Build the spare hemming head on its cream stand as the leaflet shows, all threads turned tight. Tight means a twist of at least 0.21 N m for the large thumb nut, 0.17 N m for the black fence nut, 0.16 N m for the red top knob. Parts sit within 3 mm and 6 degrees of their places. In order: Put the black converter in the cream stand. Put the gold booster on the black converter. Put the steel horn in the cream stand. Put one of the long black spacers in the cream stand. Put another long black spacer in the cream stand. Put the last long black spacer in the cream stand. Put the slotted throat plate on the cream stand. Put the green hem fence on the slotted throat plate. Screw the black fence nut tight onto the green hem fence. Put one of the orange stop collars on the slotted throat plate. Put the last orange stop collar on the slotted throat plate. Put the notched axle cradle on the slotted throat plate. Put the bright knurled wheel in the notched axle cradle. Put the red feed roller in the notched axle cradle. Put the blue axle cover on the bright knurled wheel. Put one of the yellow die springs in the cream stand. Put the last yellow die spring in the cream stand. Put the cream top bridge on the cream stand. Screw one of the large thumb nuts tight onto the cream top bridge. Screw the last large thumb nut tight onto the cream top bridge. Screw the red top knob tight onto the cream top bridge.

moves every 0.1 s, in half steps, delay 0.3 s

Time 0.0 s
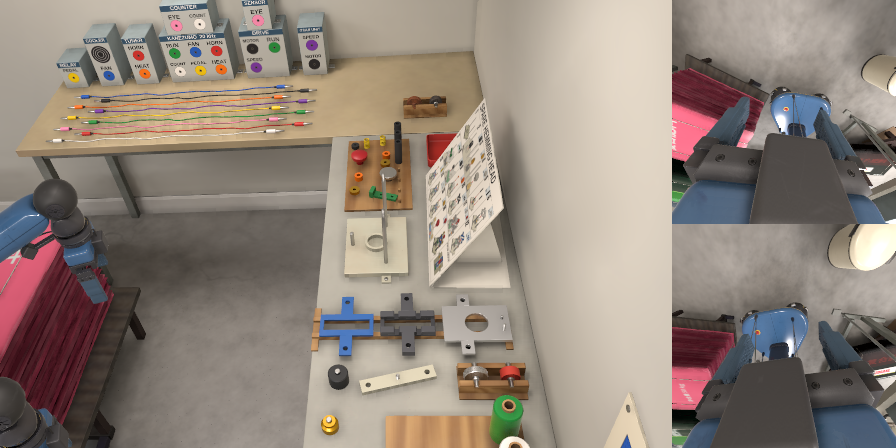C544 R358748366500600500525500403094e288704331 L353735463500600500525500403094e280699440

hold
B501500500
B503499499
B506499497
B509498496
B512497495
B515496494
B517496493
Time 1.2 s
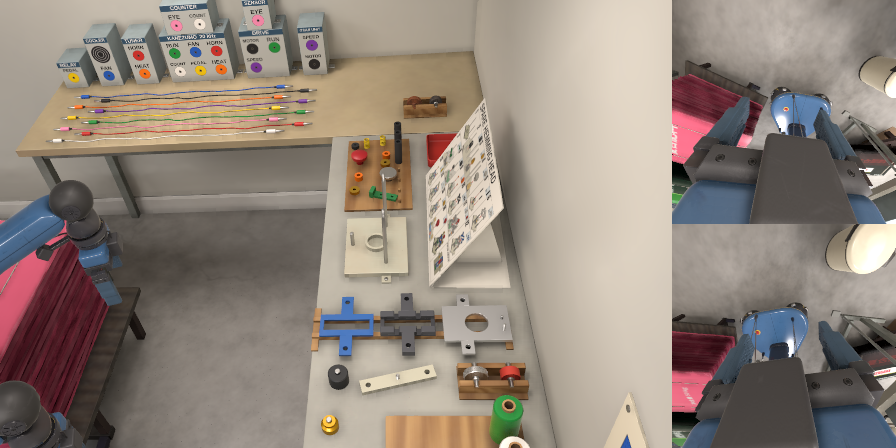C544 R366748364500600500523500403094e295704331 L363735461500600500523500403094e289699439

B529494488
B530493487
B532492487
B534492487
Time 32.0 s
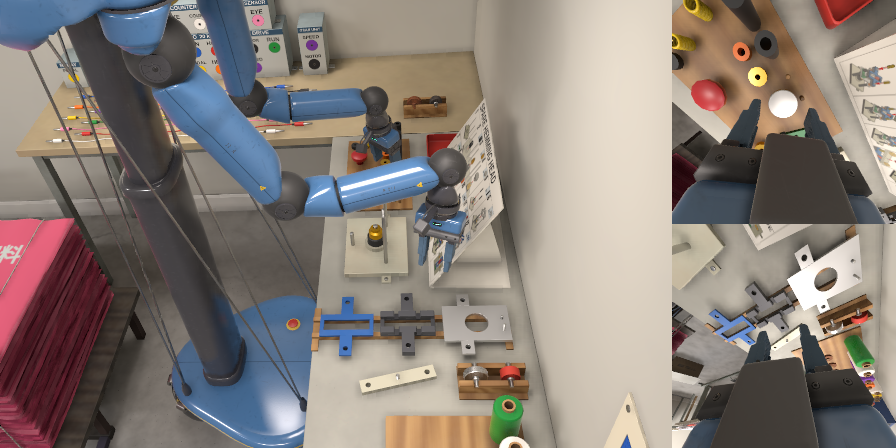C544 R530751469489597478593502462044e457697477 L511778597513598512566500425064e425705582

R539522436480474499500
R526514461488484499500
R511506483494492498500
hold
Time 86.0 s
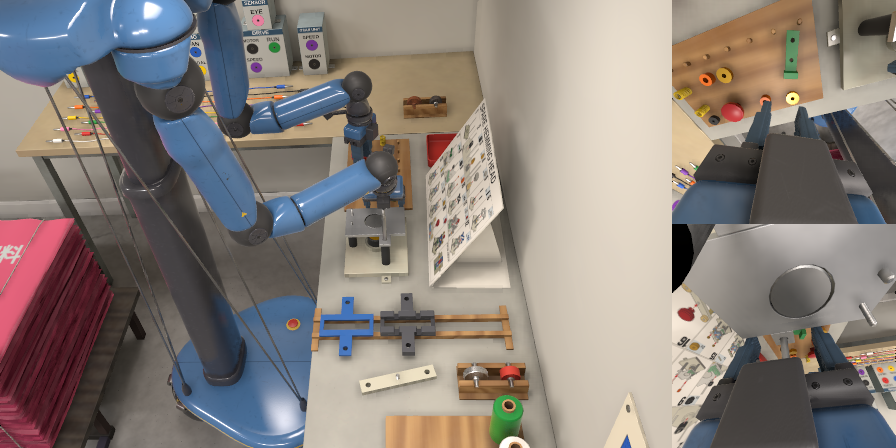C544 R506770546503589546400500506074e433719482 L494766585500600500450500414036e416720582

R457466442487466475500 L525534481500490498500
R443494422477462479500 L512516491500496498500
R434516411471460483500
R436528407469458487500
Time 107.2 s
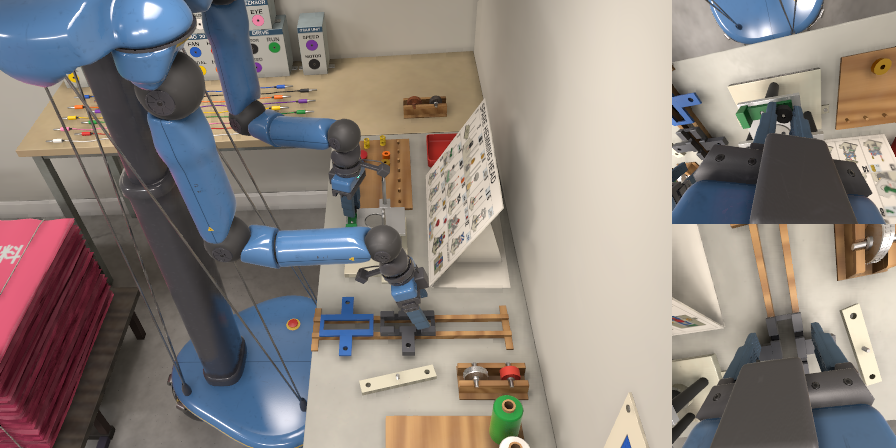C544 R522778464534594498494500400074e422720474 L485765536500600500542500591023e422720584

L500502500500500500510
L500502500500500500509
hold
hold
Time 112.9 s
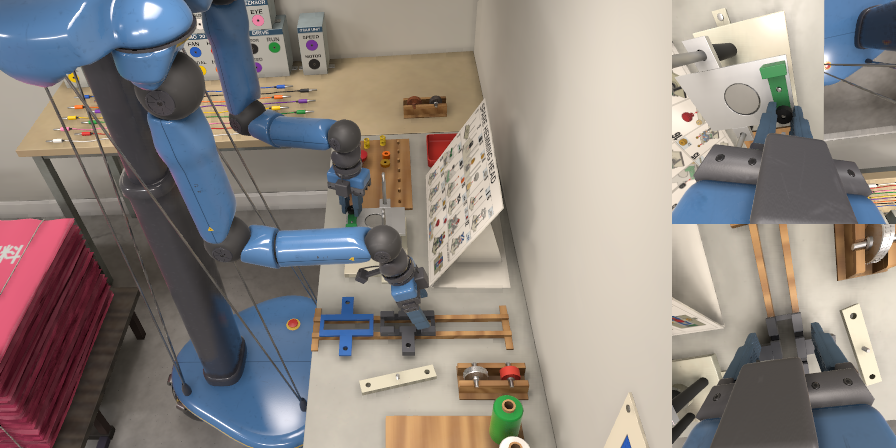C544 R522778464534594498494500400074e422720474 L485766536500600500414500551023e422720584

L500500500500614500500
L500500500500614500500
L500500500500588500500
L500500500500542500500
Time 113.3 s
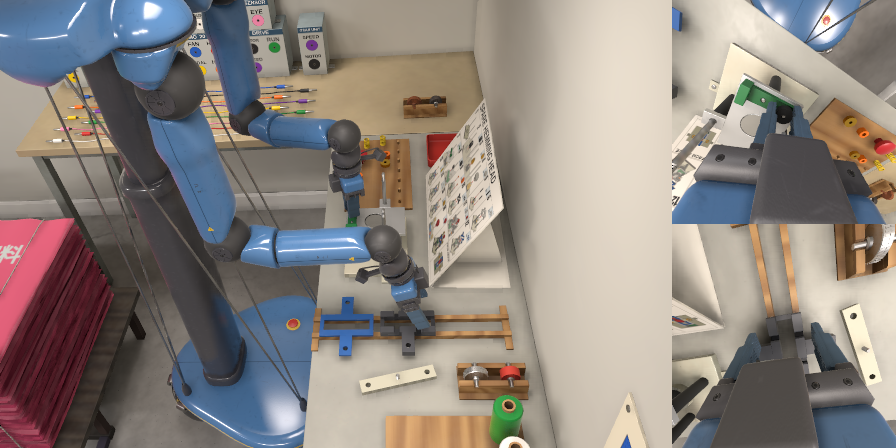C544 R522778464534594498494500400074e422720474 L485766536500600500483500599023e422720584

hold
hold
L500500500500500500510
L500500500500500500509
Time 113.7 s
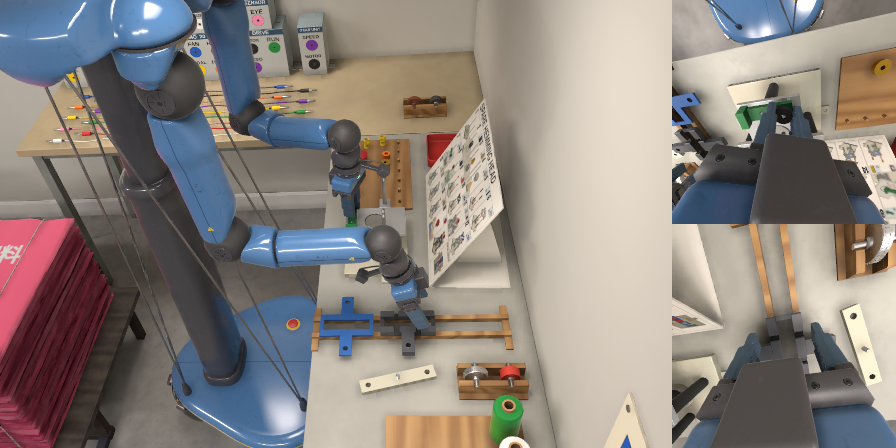C544 R522778464534594498494500400074e422720474 L485766536500600500543500590023e422720584

hold
hold
L500500500500492500500
L500500500500452500500
L500498500500410500500
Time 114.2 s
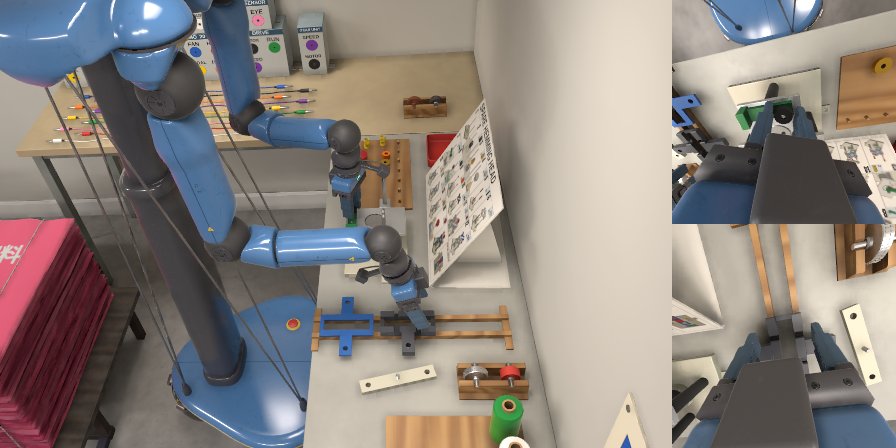C544 R522778464534594498494500400074e422720474 L485766536500600500543500590033e422720584

L500498500500390500500
L500500500500388500500
L500500500500388500500
L500500500500386500500
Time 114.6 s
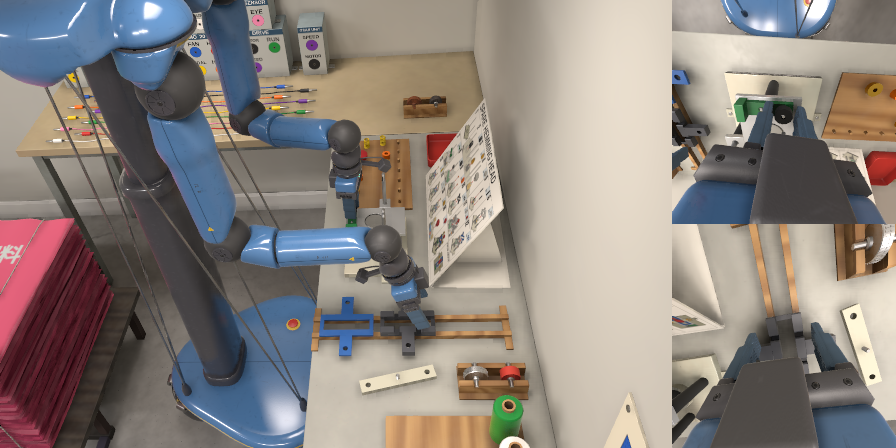C544 R522778464534594498494500400074e422720474 L485766536500600500509500600032e422720584

L500498500500386500500
L500500500500388500500
L500500500500388500500
L498500500500388502500
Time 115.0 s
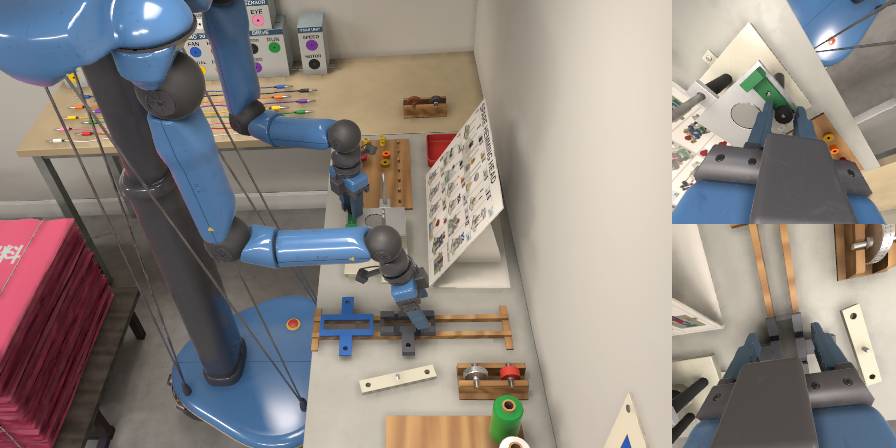C544 R522778464534594498494500400074e422720474 L485766536500600500431500572032e422720584

L498498500500386502500
L500498500500386500500
L500500500502388500500
L500500500502388500500
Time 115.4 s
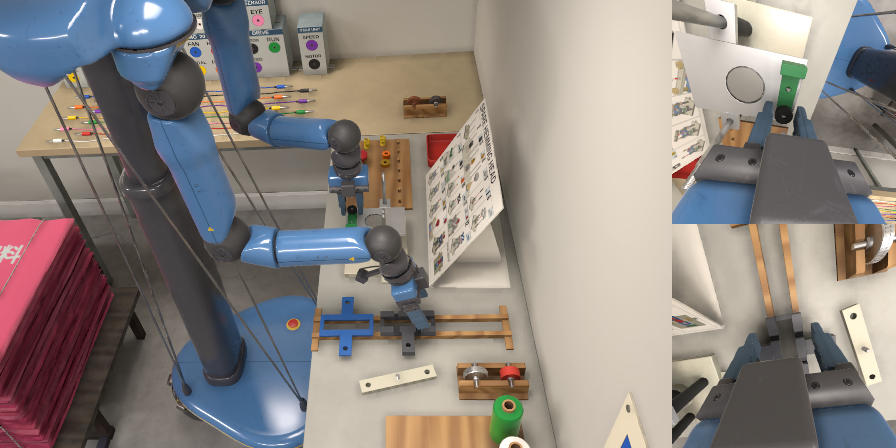C544 R522778464534594498494500400074e422720474 L485766536500600500400500495032e422720584

L500500500500386500500
L500500500500386500500
L500498500500388500500
L500498500500388500500
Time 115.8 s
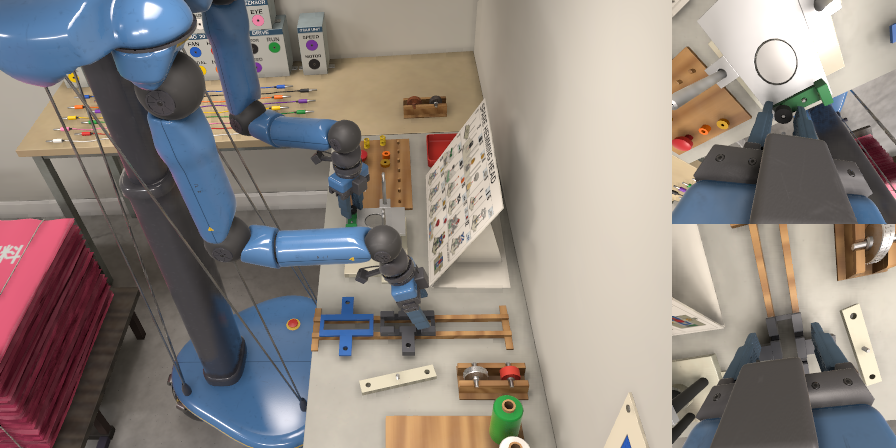C544 R522778464534594498494500400074e422720474 L485766536500600500438500421032e423720584

L500500500500386500500
L500500500500386500500
L500500500500388498500
L500500500500396500500
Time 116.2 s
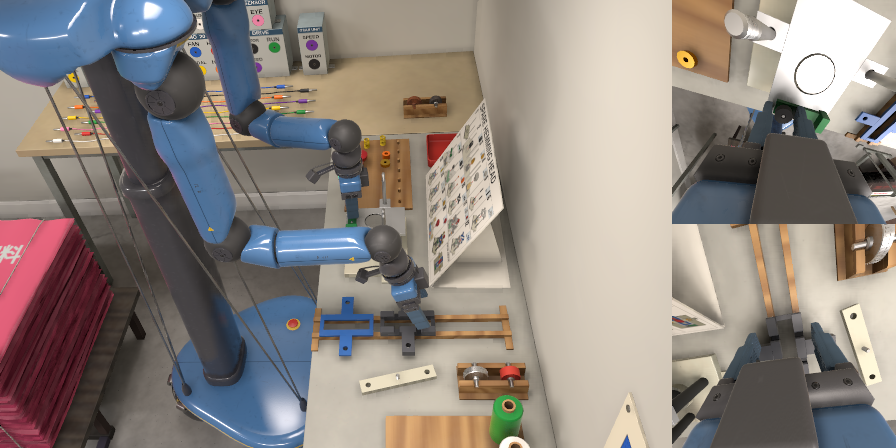C544 R522778464534594498494500400074e422720474 L485766536500600500519500402032e423720584

L500498500500434500500
L500498500500476500500
hold
hold
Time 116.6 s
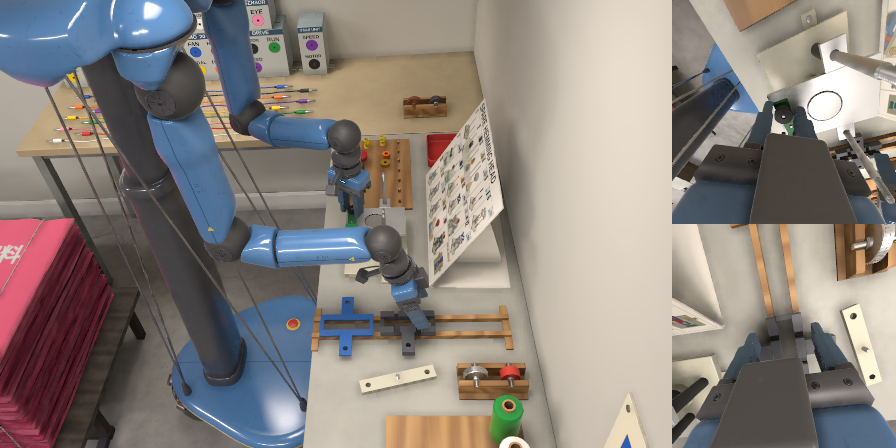C544 R522778464534594498494500400074e422720474 L485766536500600500585500448032e422720584

L500500500500500500478
hold
hold
hold
hold
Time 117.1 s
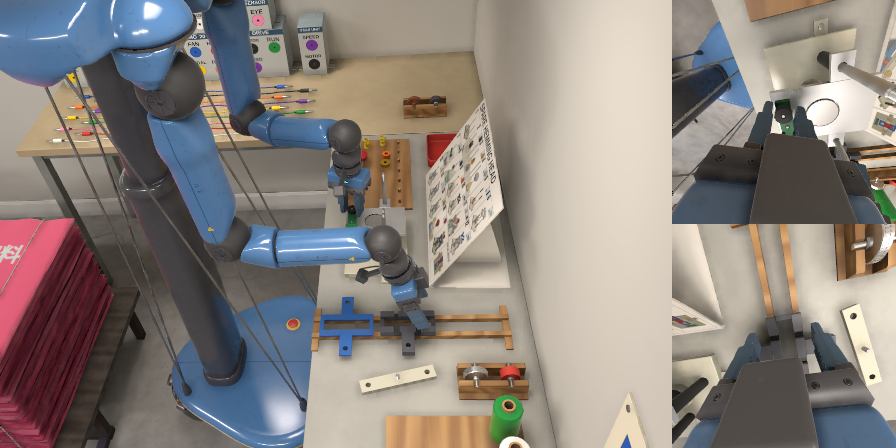C544 R522778464534594498494500400074e422720474 L485766536500600500591500457032e422720584

hold
L500500500500508500500
L500500500500548500500
L500500500500590500500
L500500500500610500500
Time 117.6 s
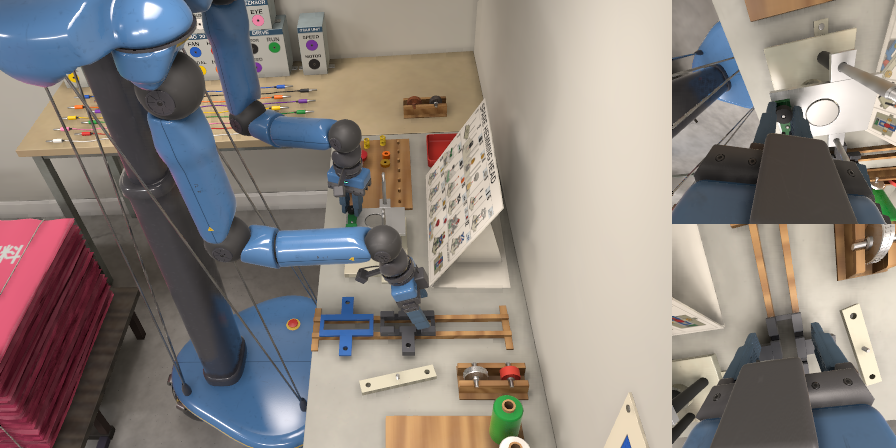C544 R522778464534594498494500400074e422720474 L485766536500600500590500457023e423720584

L500500500500614500500
L500500500500612500500
L500500500500612500500
L500500500500614500500
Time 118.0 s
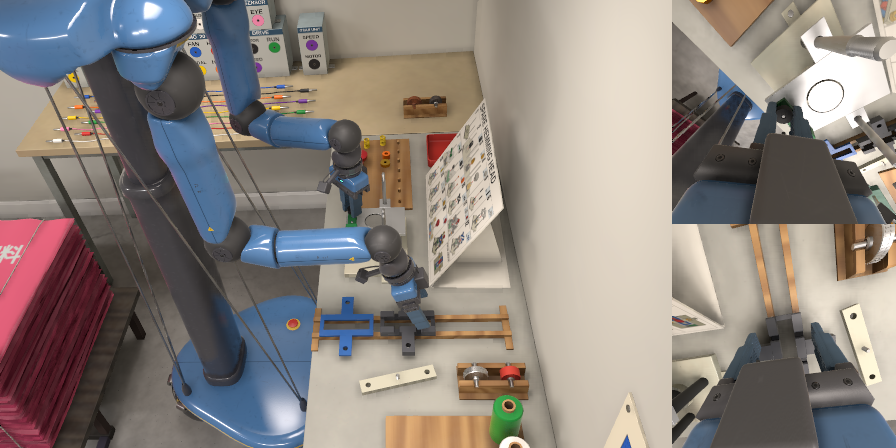C544 R522778464534594498494500400074e422720474 L485766536500600500553500415023e423720584

L500500500500614500500
L500500500498612500500
L500500500498612500500
L500500500500614500500
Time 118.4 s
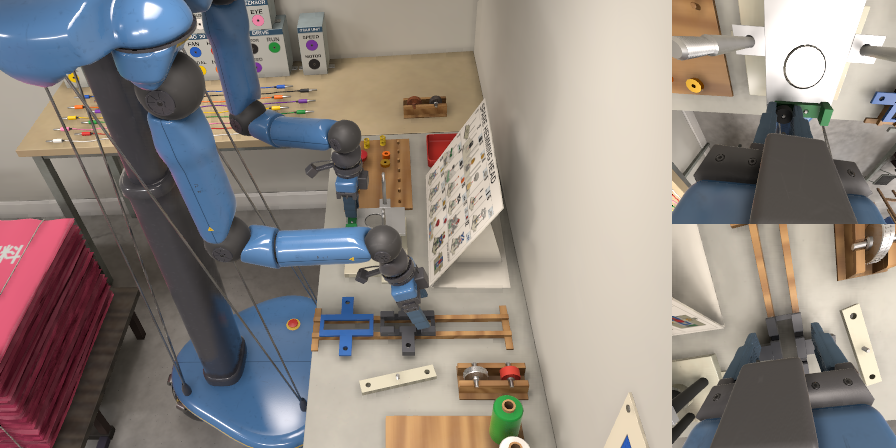C544 R522778464534594498494500400074e422720474 L485766536500600500471500404023e423720584

L500500500500614500500
L500500500500614500500
L500500500500614500500
L500500500500612500500
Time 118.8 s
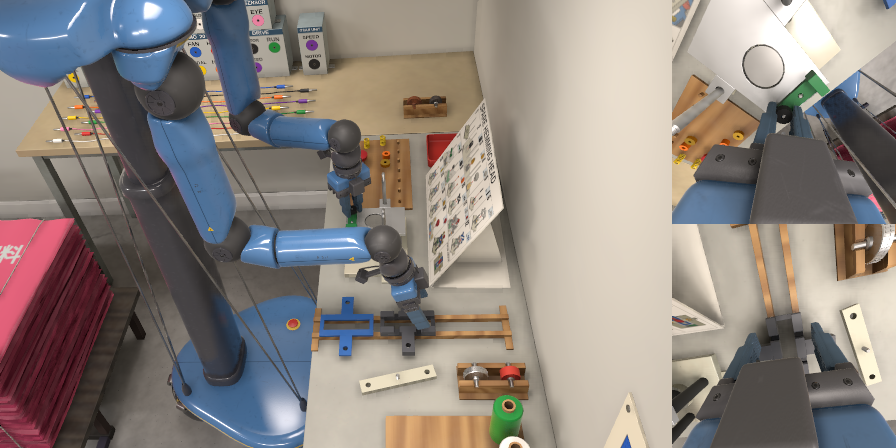C544 R522778464534594498494500400074e422720474 L485766536500600500409500459023e422720584

L500500500500612500500
L500500500500614500500
L500500500500614500500
L500500500500612500500
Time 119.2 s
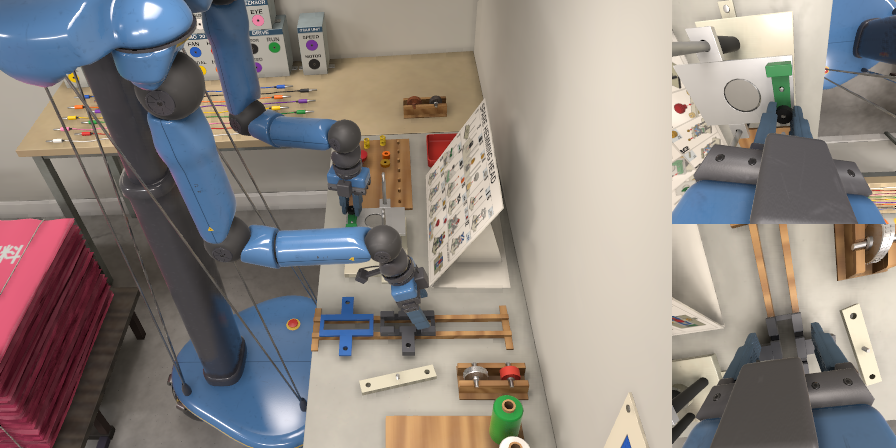C544 R522778464534594498494500400074e422720474 L485766536500600500409500542022e422720584

L500500500500612500500
L500500500500614500500
L500500500500606500500
L500500500500566500500
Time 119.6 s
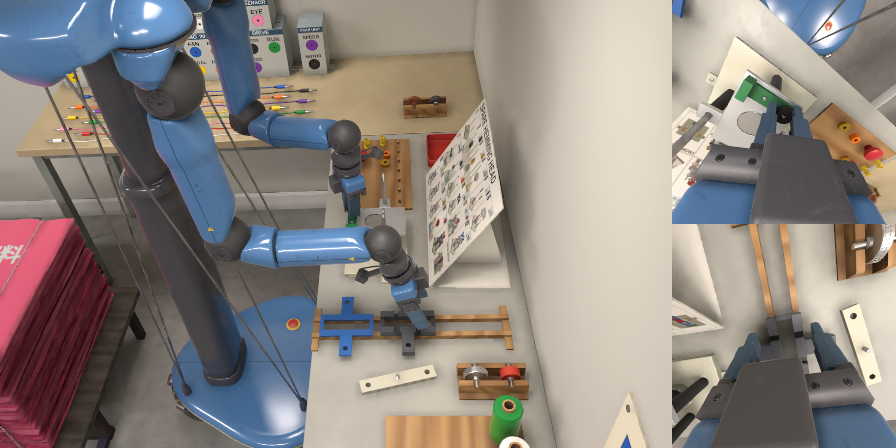C544 R522778464534594498494500400074e422720474 L485766536500600500472500596022e422720584

hold
hold
L500500500500500500500
hold
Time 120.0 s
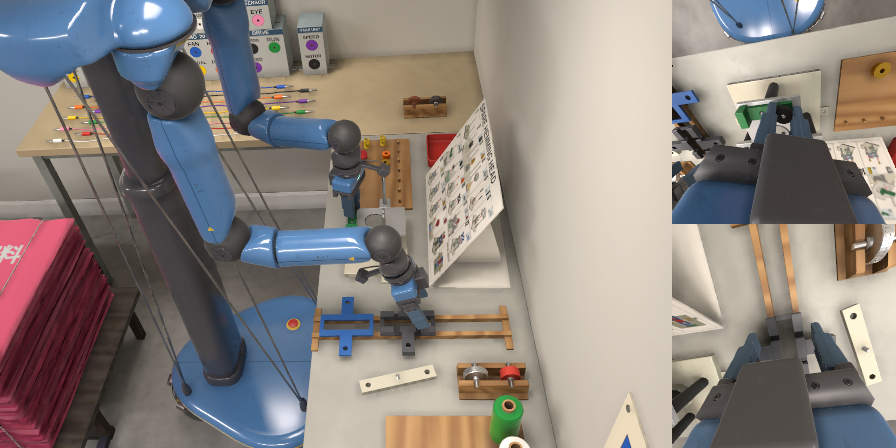C544 R522778464534594498494500400074e422720474 L485766536500600500542500591022e422720584

L500500500500500500510
hold
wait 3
L500500500
L500500500500492500500
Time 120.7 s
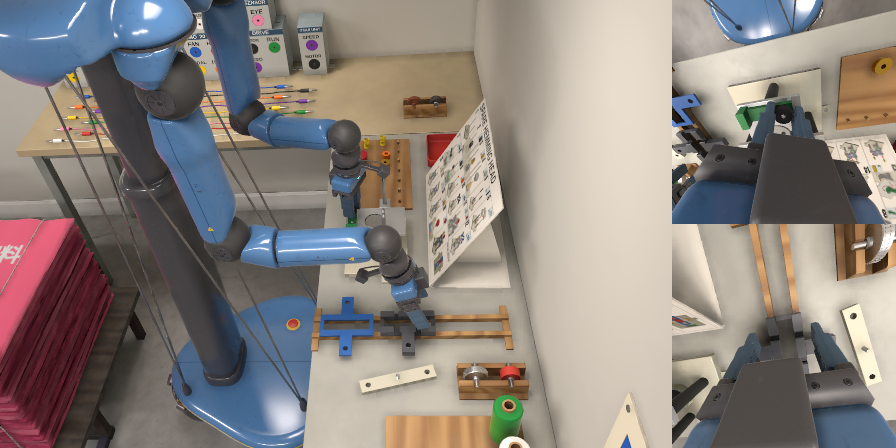C544 R522778464534594498494500400074e422720474 L485766536500600500543500590032e422720584

L500500500500454500500
L500500500500412500500
L500498500500392500500
L500498500500388500500
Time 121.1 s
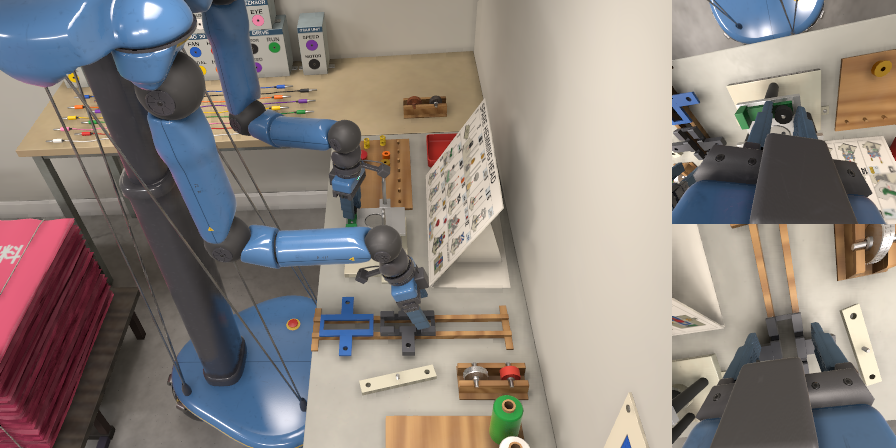C544 R522778464534594498494500400074e422720474 L485766536500600500536500593032e422720584

L500500500500388500500
L500500500500390500500
L500500500502388500500
L500500500502388500500
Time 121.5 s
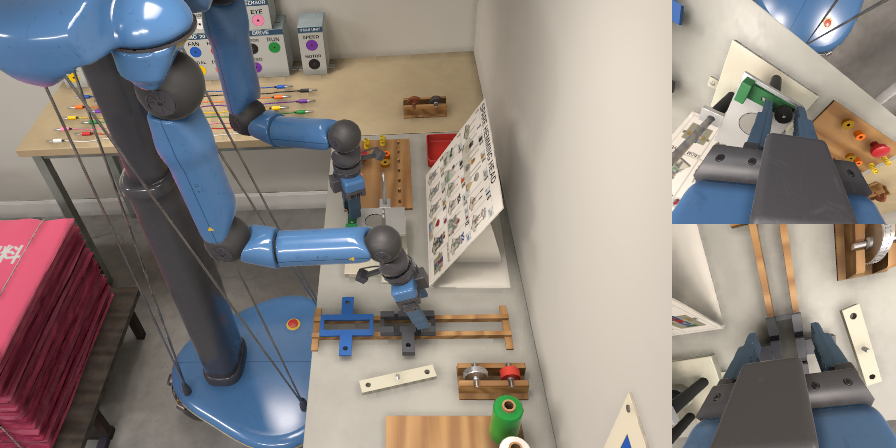C544 R522778464534594498494500400074e422720474 L485766536500600500458500591032e422720584

L500500500500390500500
L500498500500388500500
L498498500500388500500
L500500500500388500500
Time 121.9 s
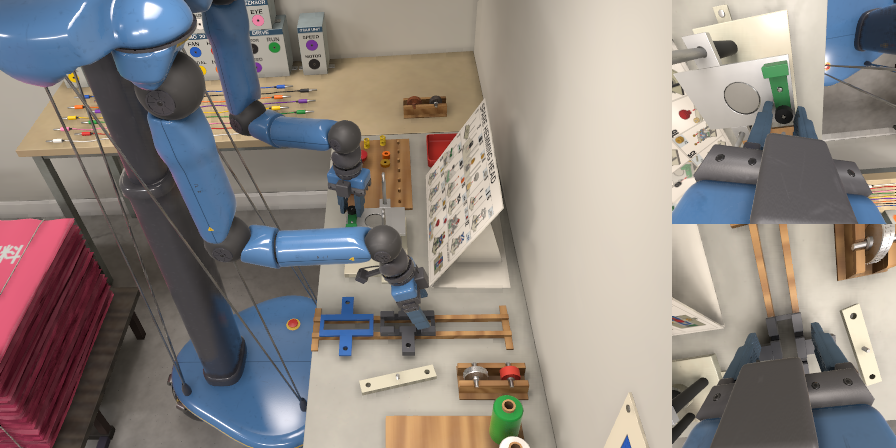C544 R522778464534594498494500400074e422720474 L485766536500600500404500529032e423720584

L500500500500388500500
L500498500500388500500
L500500500500390500500
L500500500500390500500
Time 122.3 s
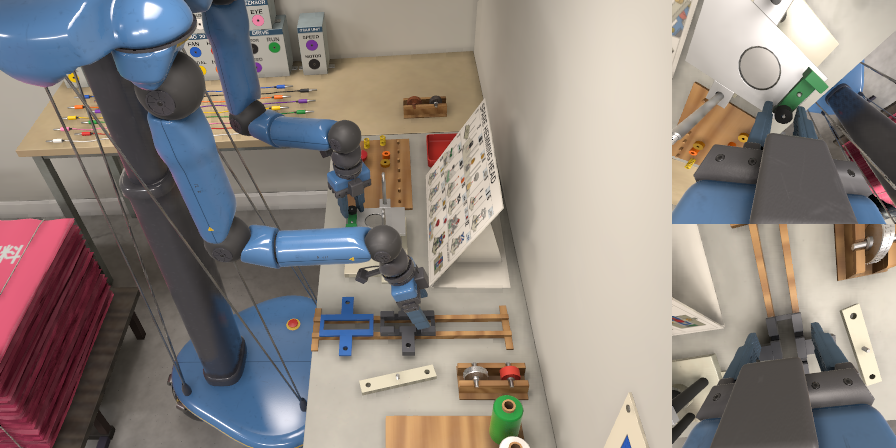C544 R522778464534594498494500400074e422720474 L485766536500600500415500447032e422720584

L500500500500388500500
L500498500500388500500
L500500500500388500500
L500500500500388500500
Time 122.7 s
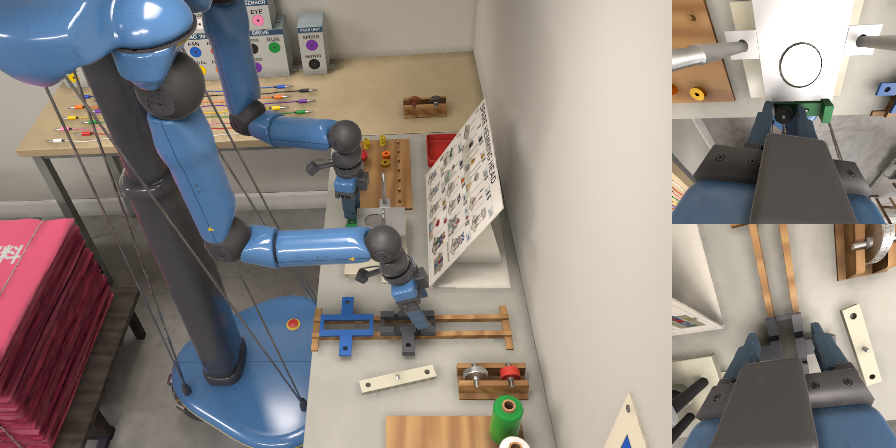C544 R522778464534594498494500400074e422720474 L485766536500600500483500402032e423720584

L498500500500388500500
L498498500500388500500
L500498500500390500500
L500500500502388500500
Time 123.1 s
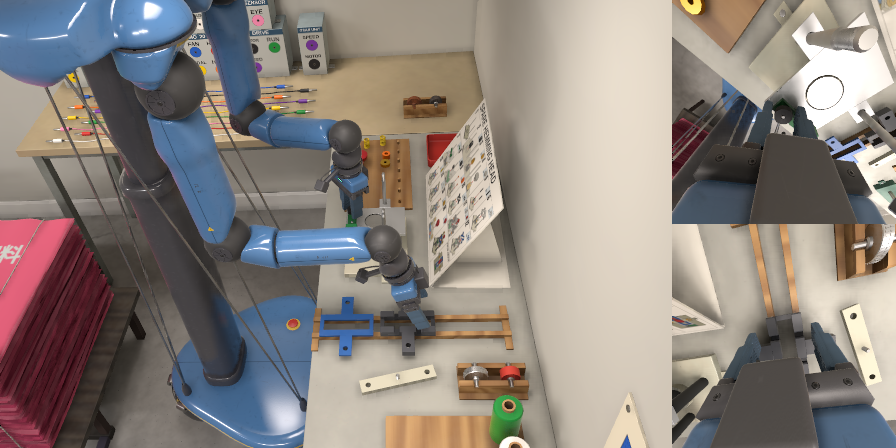C544 R522778464534594498494500400074e422720474 L485766536500600500562500422032e423720584

L500500500502388500500
L500500500500396500500
L500500500500436498500
L500500500500478500500
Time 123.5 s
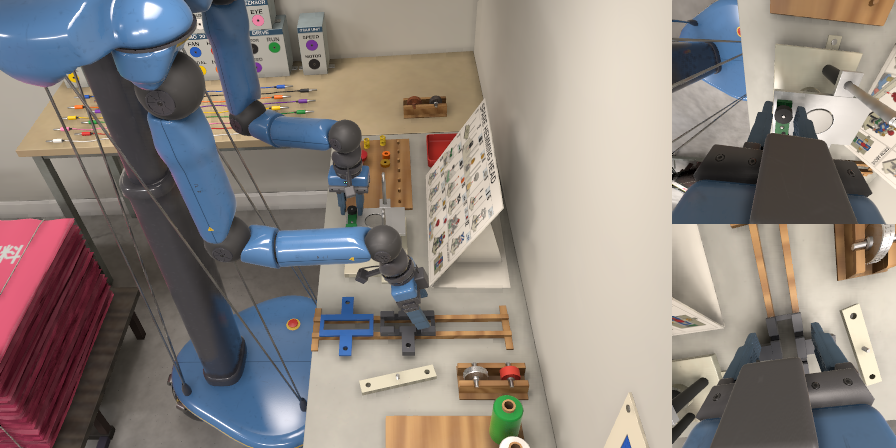C544 R522778464534594498494500400074e422720474 L485766536500600500600500505032e423720584

hold
L500498500
L500498500500500500478
hold
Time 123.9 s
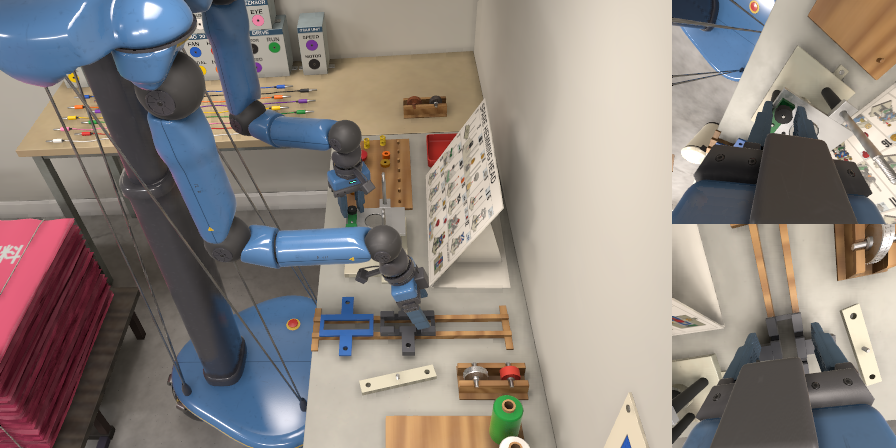C544 R522778464534594498494500400074e422720474 L485766536500600500594500534032e423720584

hold
hold
hold
L500500500
L500500500500508498500
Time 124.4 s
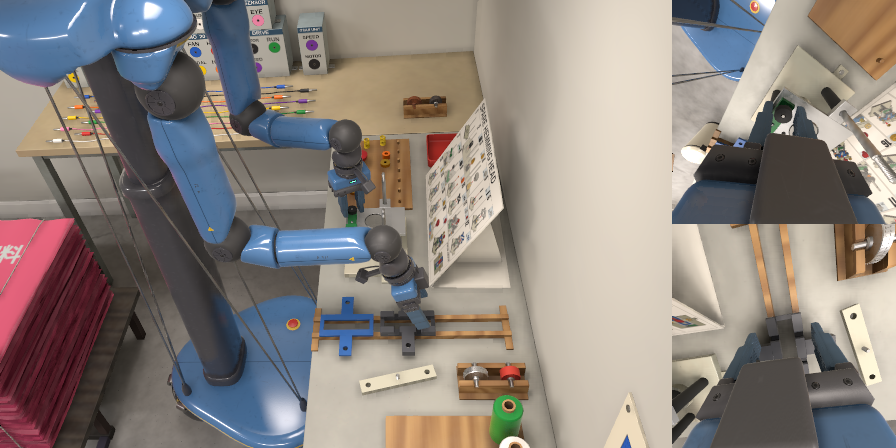C544 R522778464534594498494500400074e422720474 L485766536499600500594500534025e423720584

L500500500500544498500
L500500500500582500500
L500500500500598500500
L500500500500602500500
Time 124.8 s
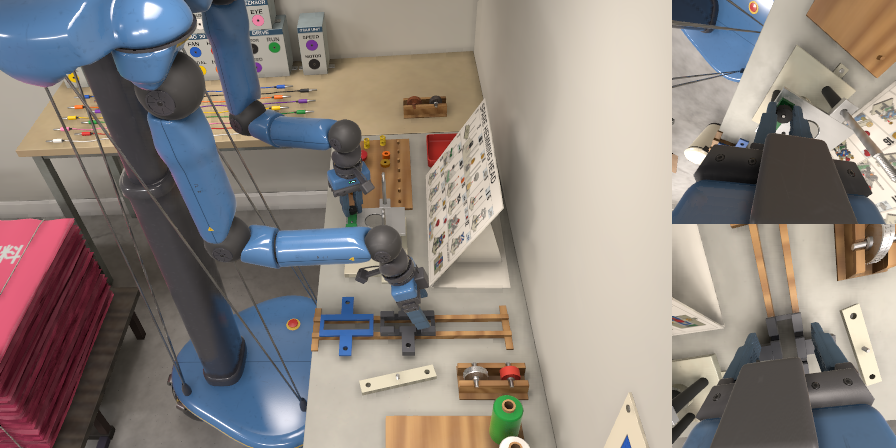C544 R522778464534594498494500400074e422720474 L485766536500600500596500527022e422720584

L500500500500604500500
L500500500500602500500
L500500500500602500500
L500500500500604500500
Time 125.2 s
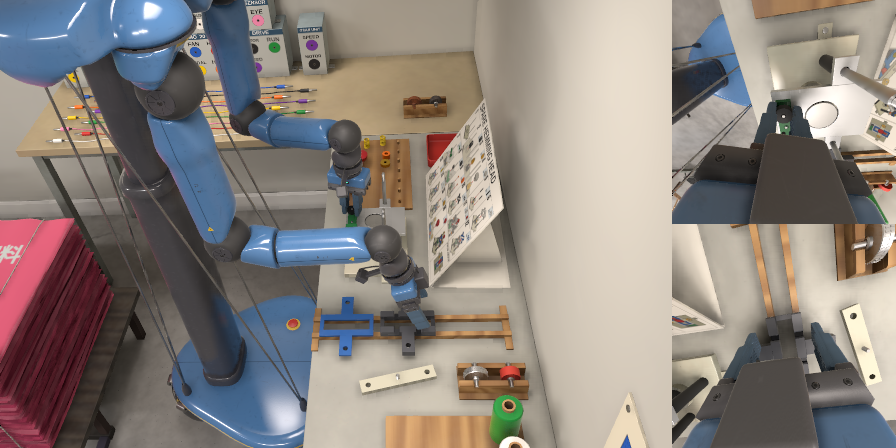C544 R522778464534594498494500400074e422720474 L485766536500600500590500455022e423720584

L500500500500604500500
L500500500500602500500
L500500500500602500500
L500500500500602500500
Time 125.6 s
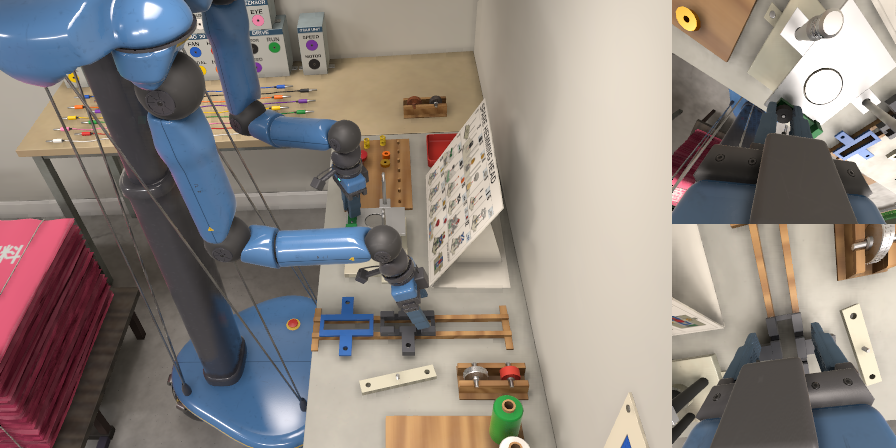C544 R522778464534594498494500400074e422720474 L485766536500600500532500405022e422720584

L500500500500604502500
L500502500500604502500
L500502500500602500500
L500502500500602500500
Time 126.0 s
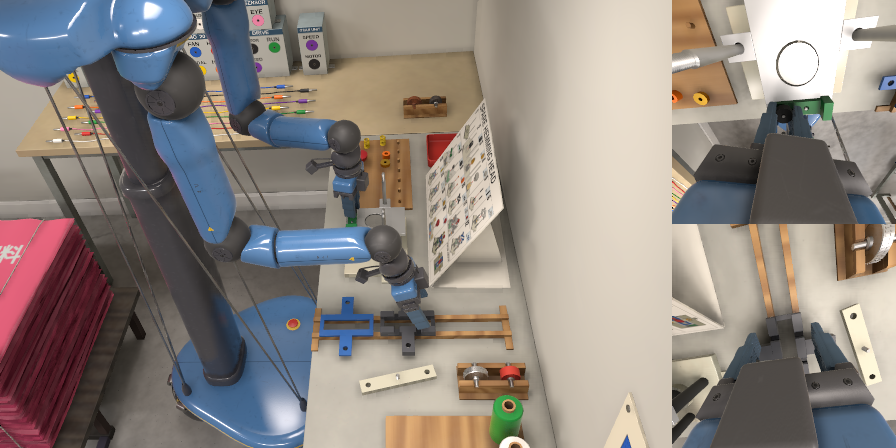C544 R522778464534594498494500400074e422720474 L485766536500600500457500410022e422720584

L500502500500602502500
L500502500500602502500
L500502500500602500500
L500502500500600500500
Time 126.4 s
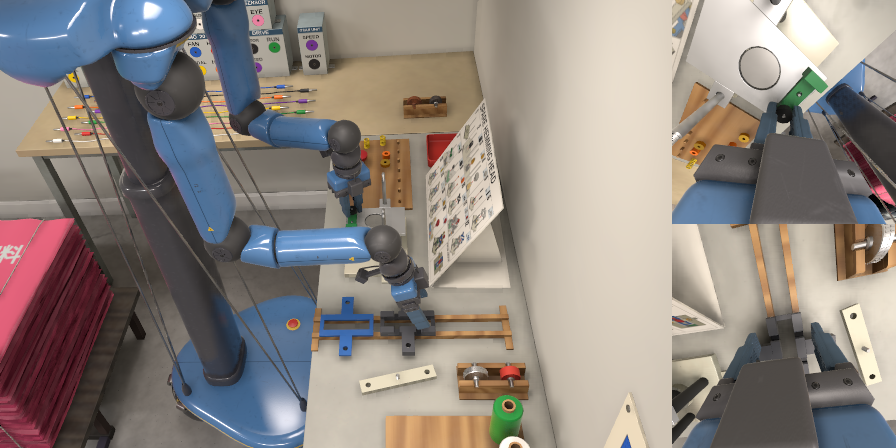C544 R522778464534594498494500400074e422720474 L485766536500600500406500466022e422720584

L500502500500582502500
L500502500500562502500
L500502500500554500500
L500502500500552500500
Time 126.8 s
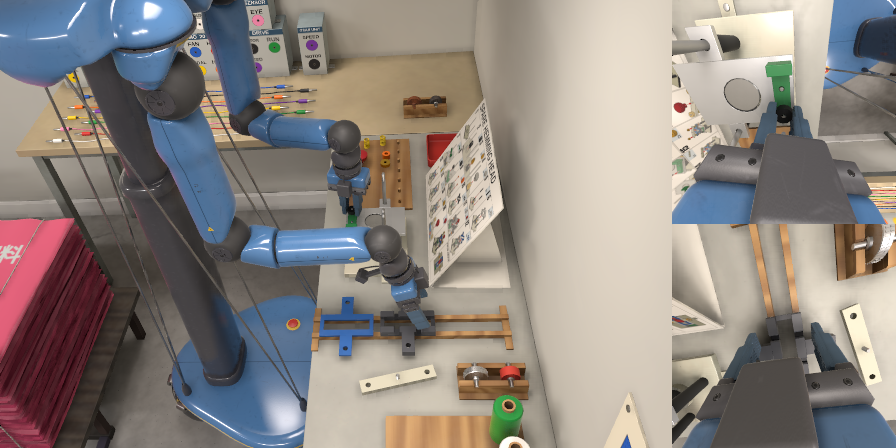C544 R522778464534594498494500400074e422720474 L485766536500600500408500539022e422720584

L500502498498552500500
L500502500498554500500
L500502500500554500500
L500502500500552500500
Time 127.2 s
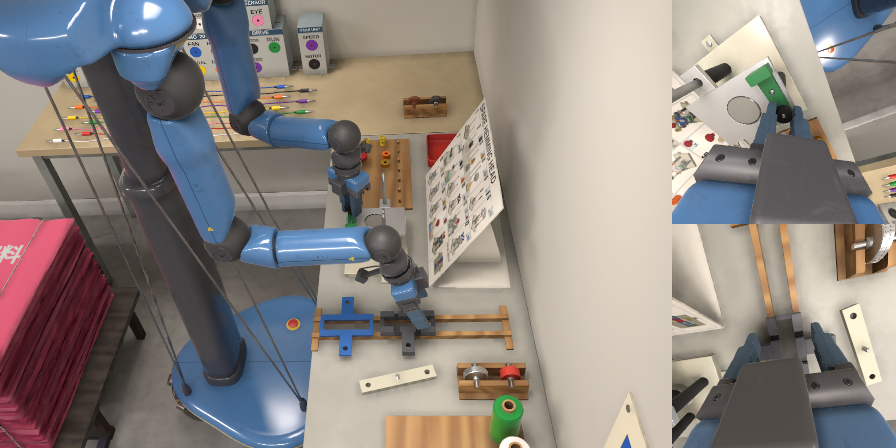C544 R522778464534594498494500400074e422720474 L485766536500600500430500572023e422720584

L500502498500534500500
hold
L500502500500504500500
hold
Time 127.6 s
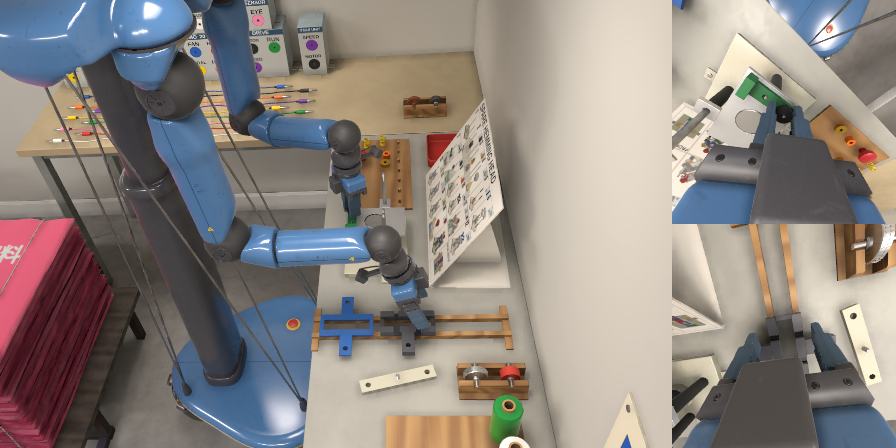C544 R522778464534594498494500400074e422720474 L485766536500600500460500592024e422720584

L500502500500502500514
hold
hold
hold
hold
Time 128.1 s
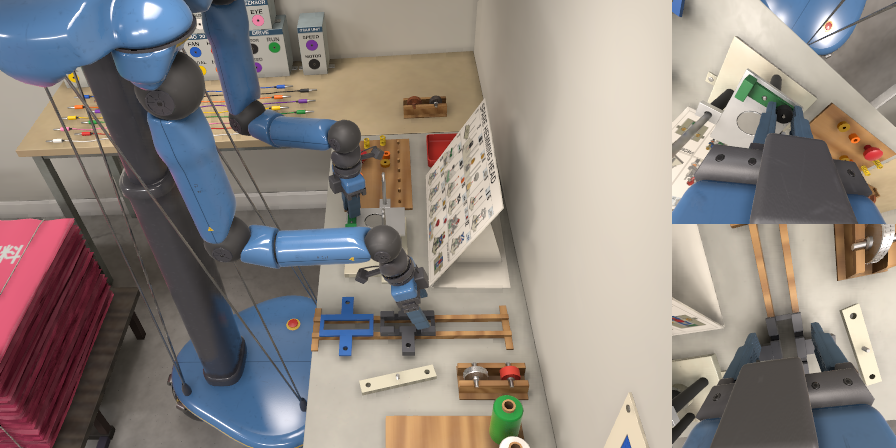C544 R522778464534594498494500400074e422720474 L485766536500600500462500593024e422720584

hold
L500494500
L500478500500496500500
L500462502500490502500
